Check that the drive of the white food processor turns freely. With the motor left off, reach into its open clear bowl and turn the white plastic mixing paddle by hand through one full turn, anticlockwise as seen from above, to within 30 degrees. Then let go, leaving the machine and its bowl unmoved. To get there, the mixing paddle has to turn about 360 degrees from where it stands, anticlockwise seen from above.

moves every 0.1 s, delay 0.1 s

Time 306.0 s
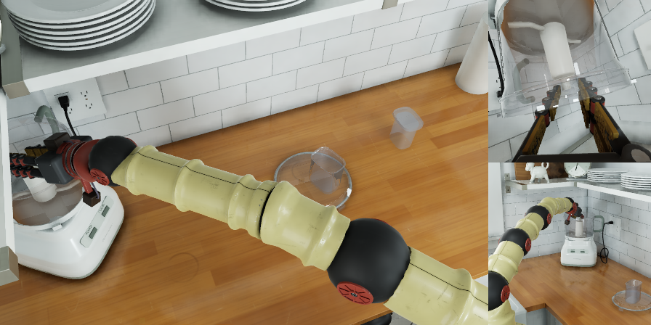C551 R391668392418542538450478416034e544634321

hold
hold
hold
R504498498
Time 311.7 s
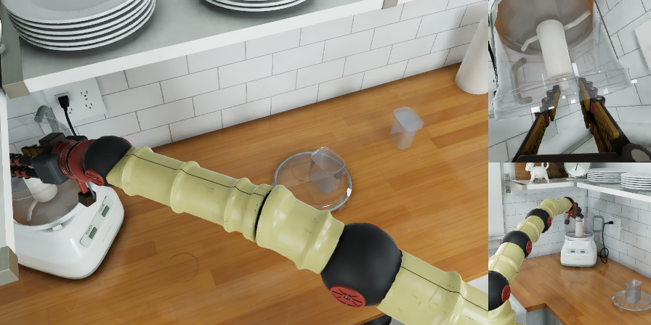C551 R389668392418542538450479416035e542638321

R507499502
R509498500
R509497498
R509498496
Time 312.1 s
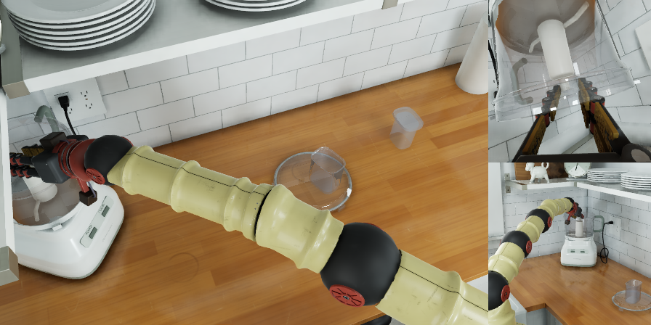C551 R389668393418542538450478416034e543636321

hold
hold
R503499499
hold
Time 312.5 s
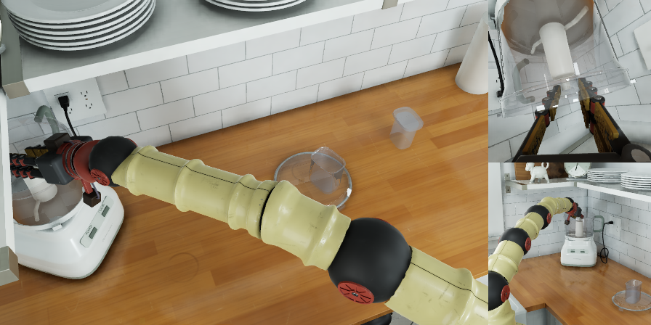C551 R391668392418542538450478416034e544633321

hold
hold
hold
R502498500
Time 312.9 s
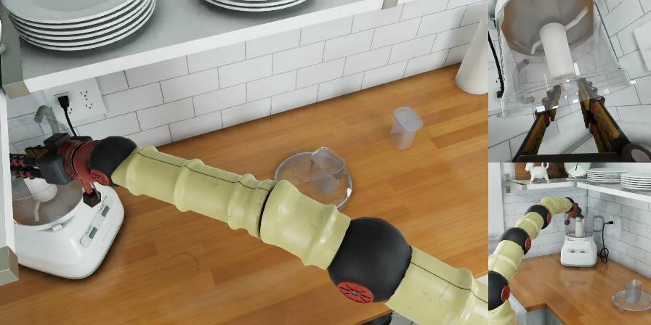C551 R391668392418542538450478416034e544633320

R502498501
hold
hold
hold
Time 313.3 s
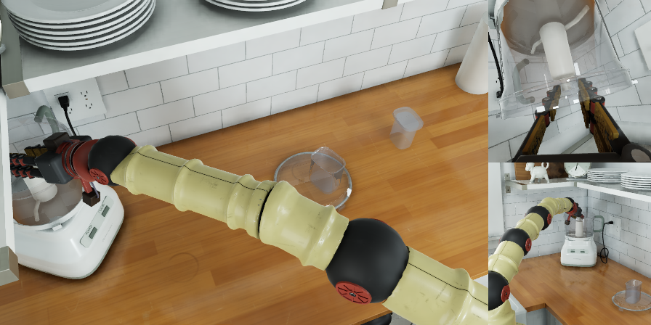C551 R391668393418542538450478416034e544634321

R509494496
R515490493
R522483491499500499500
R527480489499500498540
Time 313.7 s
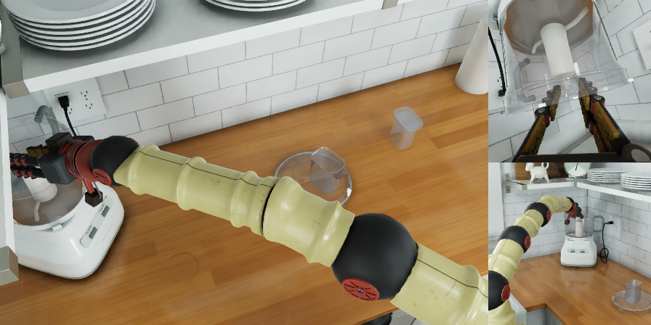C551 R393666391417542538450478416034e546628319

R533478486499500497540
R538478483498500496540
R542478481497500495540
R543480480497500494540
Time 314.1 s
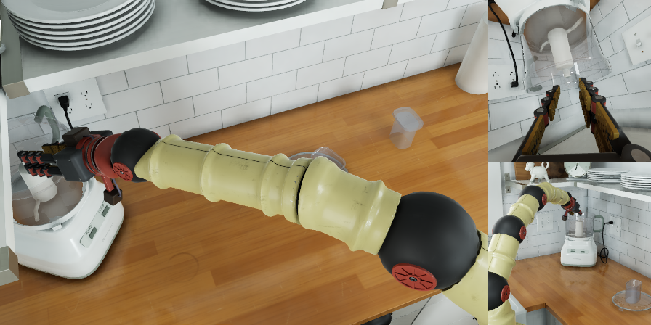C551 R406658386419545537450479416039e557609314

R544483480496500493540
R543486480496500492540
R536491484496500492540
R526494488497499494540
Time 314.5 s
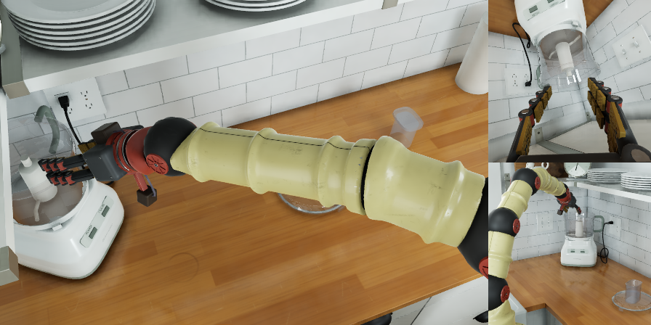C551 R425651377423553535448480417073e572592307

R514498494498499496540
R505499499499500498540
R501499501499500499540
R501498501499500500538
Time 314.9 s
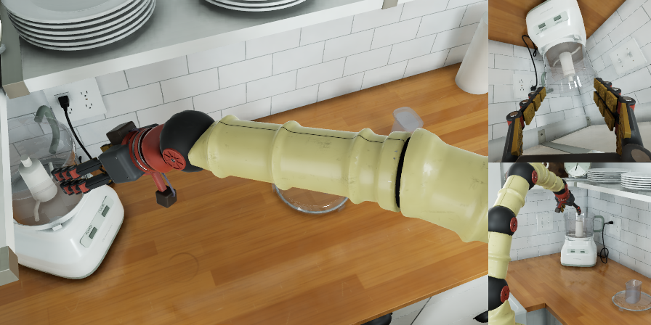C551 R432650374426558533447481417094e576587305

R503497500
hold
hold
hold
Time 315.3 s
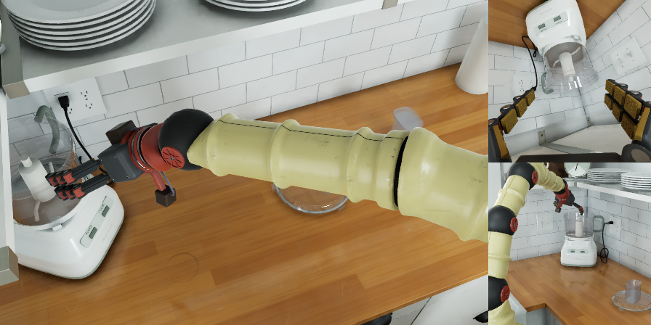C551 R432650374426559533447480417128e576587305

hold
hold
hold
R501497501
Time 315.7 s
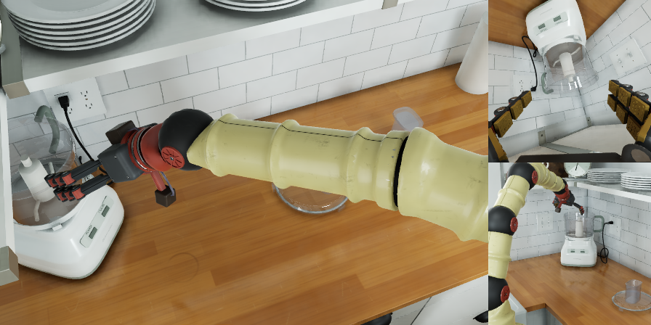C551 R432650374426559533447480417132e576587305

hold
hold
hold
hold
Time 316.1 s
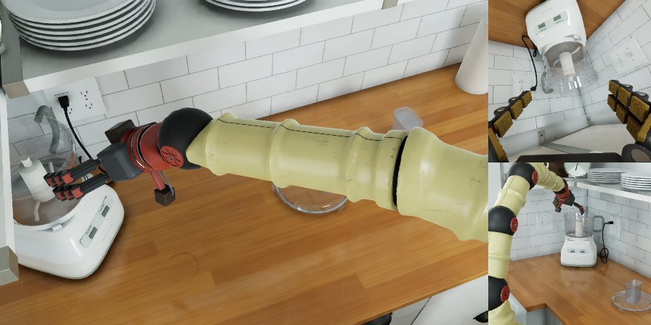C551 R431650374426559533447480417132e576588306

hold
hold
hold
hold
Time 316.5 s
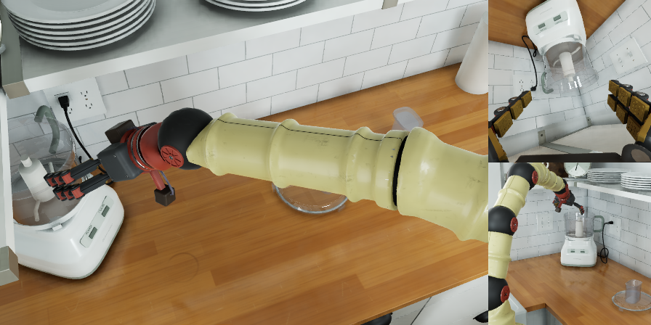C551 R431650374426559533447480417132e576588306

hold
hold
hold
hold
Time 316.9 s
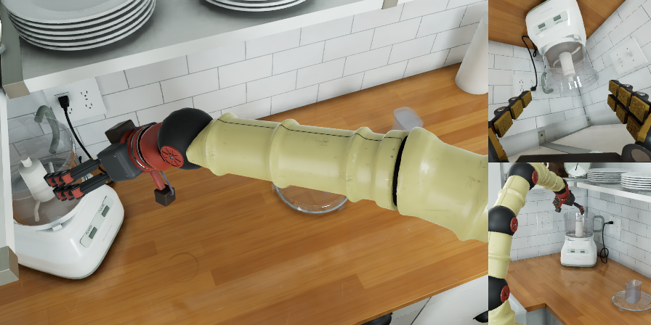C551 R431650374426559533447480417132e576588306

done
